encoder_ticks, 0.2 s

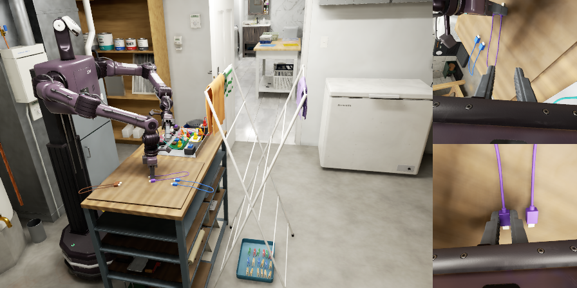R joints 82 21 -114 63 -67 6 -75, 549 -169 25, -7 -4 -100, 50 -86 0, 15. L joints 78 42 -98 92 -33 8 -8, 565 30 149, 23 -67 -71, -46 57 -68, 29. Torso joints 808. Base. Camera 1233 -1418 848, -23 87 -43, 97 24 -4
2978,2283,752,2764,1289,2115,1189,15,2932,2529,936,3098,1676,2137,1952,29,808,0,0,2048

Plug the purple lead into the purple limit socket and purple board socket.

3013,2305,762,2810,1261,2118,1188,0,2932,2529,936,3099,1675,2136,1952,29,809,0,0,2048
